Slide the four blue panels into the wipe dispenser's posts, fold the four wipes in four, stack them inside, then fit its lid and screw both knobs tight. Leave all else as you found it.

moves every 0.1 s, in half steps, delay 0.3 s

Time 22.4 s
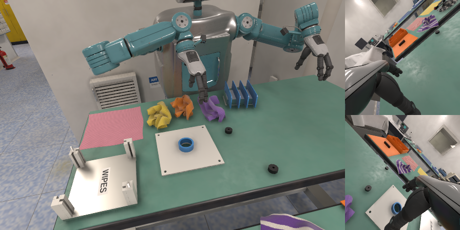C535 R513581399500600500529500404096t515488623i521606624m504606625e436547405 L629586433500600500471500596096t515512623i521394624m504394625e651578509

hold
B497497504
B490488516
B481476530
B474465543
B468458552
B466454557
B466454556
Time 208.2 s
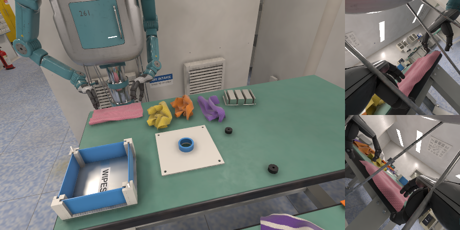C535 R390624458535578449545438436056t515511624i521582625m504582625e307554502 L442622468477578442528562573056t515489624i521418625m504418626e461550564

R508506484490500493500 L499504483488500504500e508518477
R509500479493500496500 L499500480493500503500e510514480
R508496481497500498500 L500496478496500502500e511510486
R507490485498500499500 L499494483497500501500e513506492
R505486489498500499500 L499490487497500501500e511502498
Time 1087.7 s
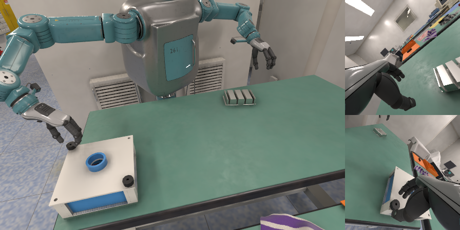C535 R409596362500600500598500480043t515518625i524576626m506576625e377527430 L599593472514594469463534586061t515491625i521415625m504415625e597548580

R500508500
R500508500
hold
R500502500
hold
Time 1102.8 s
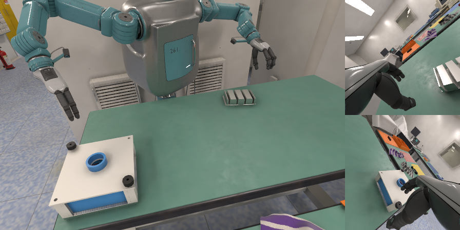C535 R409578379501600499562499421083t515498625i524595626m506596625e376509463 L599593472514594469463534586061t515491625i521415625m504415625e597548580

R495490523502496501500e518658476 Le500500500
R496486528502494501500e532650461
R497486531502494501500e539624454
R496488528502496501500e531578463
R496490521502496501500e519540479
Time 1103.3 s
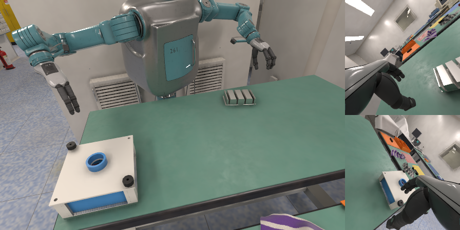C535 R407576384500600499563499423083t515498625i524596626m506596625e373553466 L599593472514594469463534586061t515491625i521415625m504415625e597548579

R498494511e508516488
hold
hold
hold
hold
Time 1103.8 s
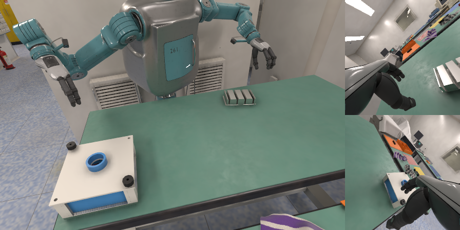C535 R406573391500600499566500425083t515498625i524596626m506596625e380572459 L599593472514594469463534586061t515491625i521415625m504415625e597548580

hold
hold
hold
hold
hold
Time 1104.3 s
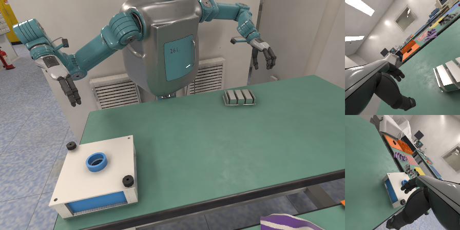C535 R406573391500600500566500425083t515498625i524596626m506596625e380572458 L599593472514594469463534586061t515491625i521415625m504415625e597548579

hold
hold
hold
hold
hold
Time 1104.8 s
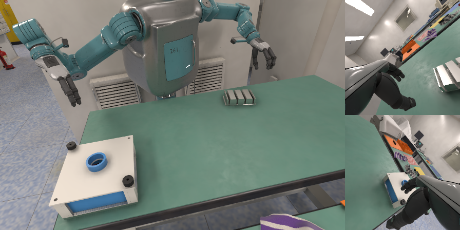C535 R406573390500600500566500425083t515498625i524596626m506596625e380572458 L599593472514594469463534586061t515491625i521415625m504415625e597548579

done
